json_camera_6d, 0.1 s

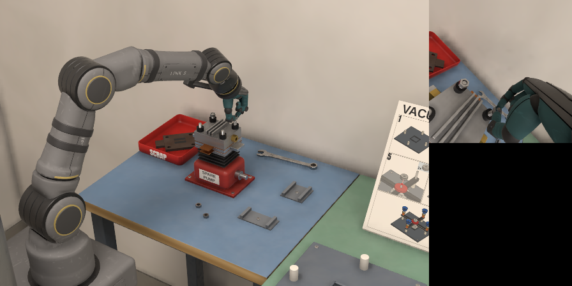R 54 -57 1733, 3 85 52, 57 -44 69, 3, tips 15 27 90, 16 49 92, 5 38 54. Camera 1847, -4 -85 -52
{"arm": {"position": [0.054, -0.057, 1.733], "rotation": [-0.820, -0.275, 0.501, 0.571, -0.440, 0.693], "gripper": 0.003, "thumb": [0.015, 0.027, 0.090], "index": [0.016, 0.049, 0.092], "middle": [0.005, 0.038, 0.054]}}

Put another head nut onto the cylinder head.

{"arm": {"position": [0.054, -0.056, 1.735], "rotation": [-0.820, -0.275, 0.502, 0.572, -0.443, 0.690], "gripper": 0.000, "thumb": [0.016, 0.031, 0.088], "index": [0.016, 0.045, 0.090], "middle": [0.005, 0.038, 0.054]}}
